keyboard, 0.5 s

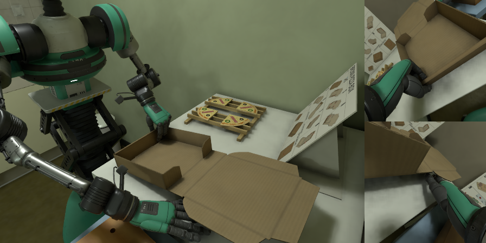R -44 544 370, 29 96 0, 96 -29 -2, 30, tips 55 104 74, 27 143 97, 4 153 102, -17 142 101, -39 122 87. L -111 494 730, -2 100 2, -75 -2 66, 2, tips 16 -31 124, 17 -50 125, 7 -45 62, -11 -42 56, -22 -41 51. Base. Camera 1317, -2 50 86, 100 4 0

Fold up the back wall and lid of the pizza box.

R> d1 f1 little -1 1 -1 L> d1 r4 i1 j1 x2 thumb -3 8 3 index -2 -7 3
